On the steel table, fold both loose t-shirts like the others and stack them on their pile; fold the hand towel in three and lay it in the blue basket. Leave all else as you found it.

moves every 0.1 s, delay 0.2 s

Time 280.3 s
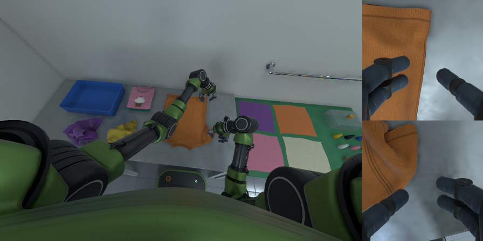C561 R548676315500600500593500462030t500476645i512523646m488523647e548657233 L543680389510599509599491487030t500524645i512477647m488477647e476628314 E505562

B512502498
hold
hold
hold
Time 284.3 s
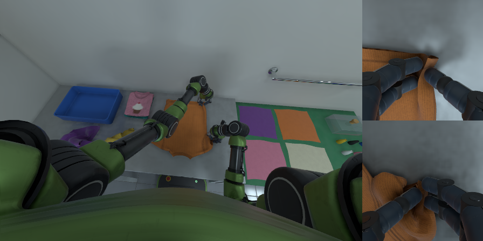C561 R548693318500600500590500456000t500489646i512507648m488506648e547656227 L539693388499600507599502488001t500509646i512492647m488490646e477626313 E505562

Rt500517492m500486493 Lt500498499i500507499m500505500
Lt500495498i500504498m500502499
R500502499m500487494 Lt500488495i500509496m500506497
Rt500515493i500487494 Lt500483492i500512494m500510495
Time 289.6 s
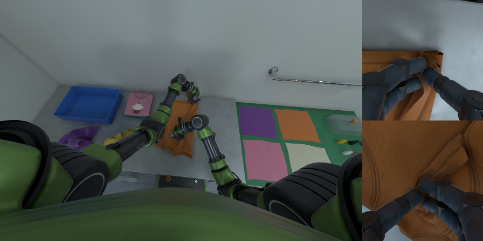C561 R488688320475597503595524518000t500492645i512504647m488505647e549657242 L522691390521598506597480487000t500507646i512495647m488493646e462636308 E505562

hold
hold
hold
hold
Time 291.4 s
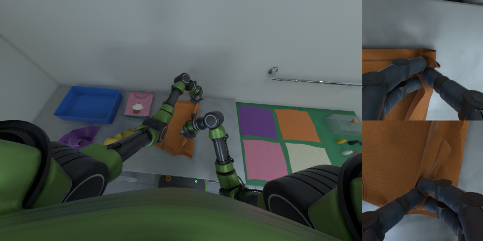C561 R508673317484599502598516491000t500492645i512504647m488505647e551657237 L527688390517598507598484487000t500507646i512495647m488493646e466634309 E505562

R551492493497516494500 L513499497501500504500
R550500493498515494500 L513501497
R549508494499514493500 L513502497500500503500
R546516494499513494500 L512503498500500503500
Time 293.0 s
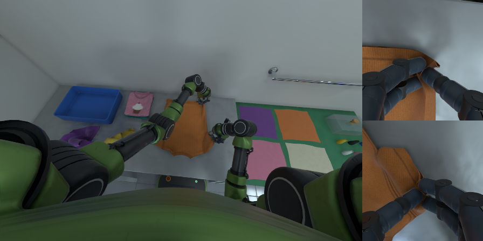C561 R546678312499600500589501454000t500492645i512504647m488505647e547656226 L537691388509599508599492488000t500507646i512495647m488493646e472630311 E505562

R464486503501490504500 L491497500499500497500
R461490503501489504500 L490497500499500497500
R459495503501487505500 L489497500499500497500
R458501503502486506500 L489497500500500497500
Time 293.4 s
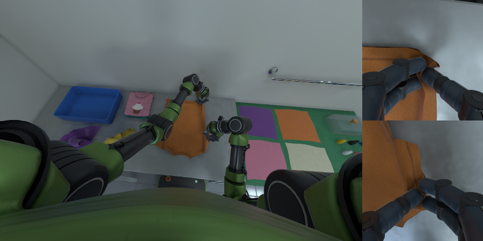C561 R534672314495600501593505464000t500492645i512504647m488505647e550657231 L534690389512599507599489487000t500507646i512495647m488493646e470631310 E505562

R458505503502485506500 L489497500500500497500
R459508503502485506500 L489498500500500497500
R460510503502485506500 L489499500500501497500
R461512503503485506500 L490500500500501497500
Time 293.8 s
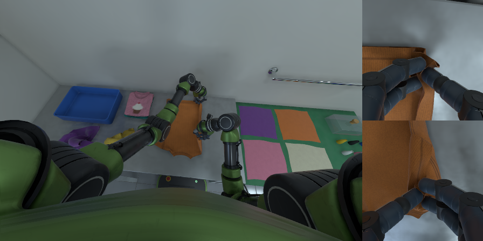C561 R520673315489599501597511480000t500492645i512504647m488505647e551657234 L531689389515599507598485487000t500507646i512495647m488493646e467633310 E505562

R462515503503485506500 L490500500500500497500
R464519503504486506500 L490501500
R467522503504486506500 L491502500499500498500
R471524502503488505500 L492503500
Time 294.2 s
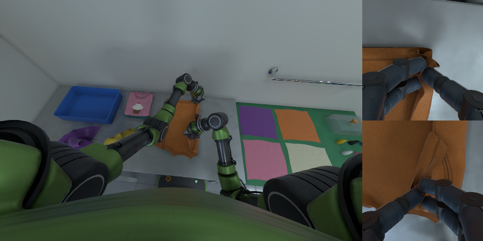C561 R507677317483599502598517498000t500492645i512504647m488505647e551657237 L528689390519598507597482487000t500507646i512495647m488493646e465634309 E505562

R475523502503489504500 L493503500
R480520501502491504500 L494503500500500499500
R484517501502493503500 L495503499
R489512500502495502500 L497502499500500499500
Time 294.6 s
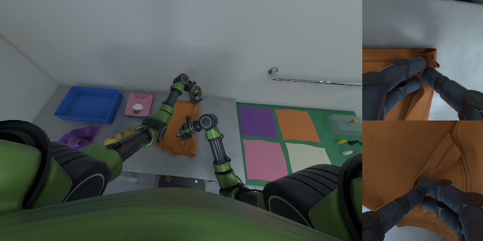C561 R497685319477597503597522513000t500492645i512504647m488505647e550657239 L525690390520598506597480487000t500507646i512495647m488493646e463635309 E505562

R493508500501496502500 L498501499
R496503499501498501500
hold
R499500499
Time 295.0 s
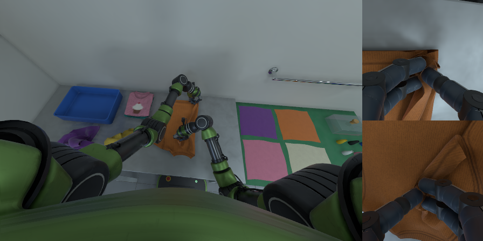C561 R493689319475597503595524519000t500492645i512504647m488505647e550657240 L524691390521598506597479487000t500507646i512495647m488493646e463635309 E505562

hold
hold
Rt500512494i500491495m500490495 L498499499t500486493i500511495m500508496
R498500499t500501498i500502498m500502498 L496499499t500499497i500499498m500498499
R495499500500500501500t500488500i500515499m500515499 L493499500t500513499i500486499m500487500
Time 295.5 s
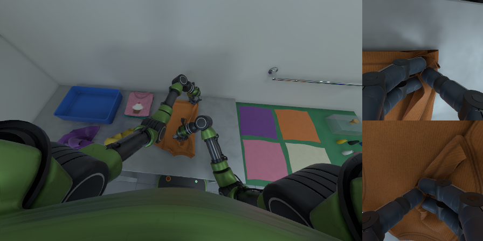C561 R493690319475597503595524519000t500492645i512504647m488505647e550657240 L524691390521598506597479487000t500507646i512495647m488493646e463635309 E505562

R492499500t500483501i500519500m500518500 L490499500t500518500i500482500m500483501
R490499500500500501500t500484502i500517501m500517501 L487499501t500517501i500483501m500485501
R490500500500500501500t500492501i500509501m500509501 L485499500t500508500i500491500m500492500
R489500500500500502500i500503500m500503500 L484499501t500502500
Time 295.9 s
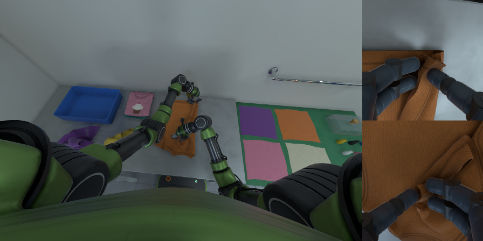C561 R492690319474597503595525519016t500483645i512515646m488516646e550657241 L522691390521598506597479487016t500517645i512485646m488483646e462635309 E505562

R489500500 L485499500i500499500
R490500500 L485500501
R491500500501500501500 L487500500
R493499500 L490499500
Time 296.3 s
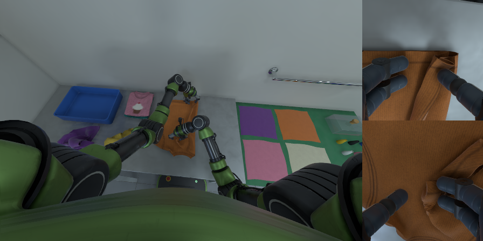C561 R488690320472596503594527519032t500475646i512524647m488524647e550657242 L517691391522597506597479487032t500525645i512476646m488476646e459637308 E505562

R495499500 L493499499
R497499500500500501500
hold
hold
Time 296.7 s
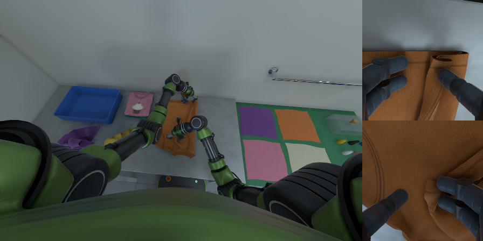C561 R486690320472596504594527519032t500475646i512524646m488524647e549657243 L513691391522598506597479487032t500525645i512476647m488476646e458637308 E505562

hold
hold
R500499499t500501500i500499500m500499500 L500498500t500498500i500502500m500501500
R500497499 L500497500t500493498i500505499m500504499
R500495499 L499494500t500489496i500509497m500508498
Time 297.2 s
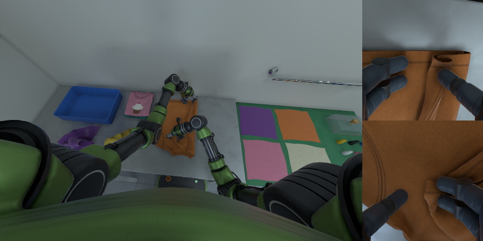C561 R485690320471596504594528519032t500475646i512524646m488524647e549657243 L513691391521598506597479487032t500525645i512476647m488476646e458637308 E505562

R500492499 L499492499t500491497i500508498
R500489499 L498489499t500505502i500497501m500498501
R500487499 L497487499
R500485499 L495484500
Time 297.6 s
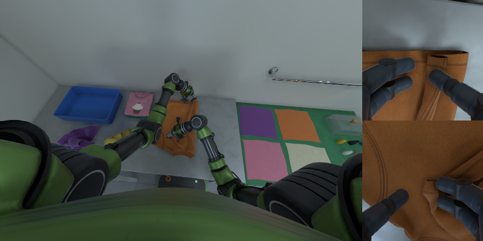C561 R485687320471596504594528520030t500476646i512523646m488523647e549657243 L513689391521598506597479487017t500516643i512483645m488482645e458637308 E505562

R500484499 L494483500t500503501
R500485499 L491484499
R501486500500501500500 L488487498501500500500
R506487503499502500500 L479489497501499499500
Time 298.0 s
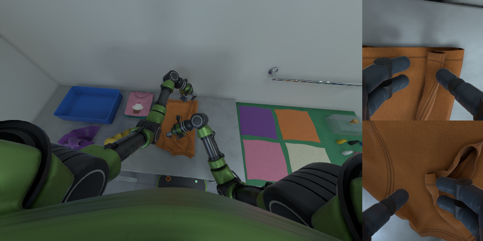C561 R485682320471596504594528519030t500476646i512523646m488523647e549657244 L511684392521598506597479487029t500523646i512478646m488478646e457637308 E505562

R511488507499504500500 L470490496501498499500
R517490513499504500500 L457491493501497499500
R520491518499505500500 L449492491501497500500
R521492522498505500500 L442493488501498500500
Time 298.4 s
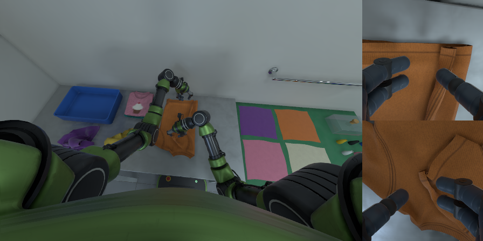C561 R489678322471596504595528516030t500476646i512523646m488523647e548657245 L501680391522597507597479488029t500524646i512478646m488478646e452640305 E505562

R519494525498505500500 L440494487501498500500
R512496528499505499500 L442496485501498500500
R506498530500504498500 L447497483501497500500
R501499535501504497500 L454498480501497502500
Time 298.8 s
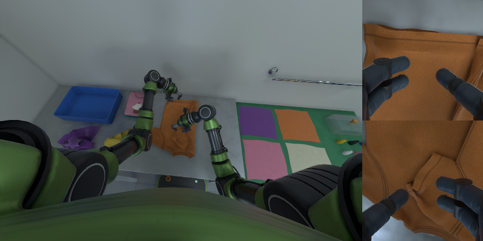C561 R495676331471596503595529510030t500476646i512523646m488523647e548656251 L481678387523597510597478491029t500524646i512478646m488478646e444645299 E505562

R498499540501504497500 L461498476501496503500
R496499546501505497500 L466499470501496504500
R495499550501505497500 L468499465501495505500
R494499552502505497500 L470500459501495505500
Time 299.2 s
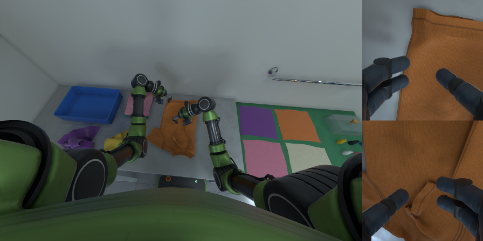C561 R495676344474597505597526505030t500476646i512523646m488523647e545654263 L467678380520597512598481495029t500524646i512478646m488478646e440649291 E505562

R492499553502504498500 L473499455501495505500
R491499552502504498500 L477499452501495505500
R491498550502505497500 L480499452501496505500
R490499546502505496500 L485500452500496504500
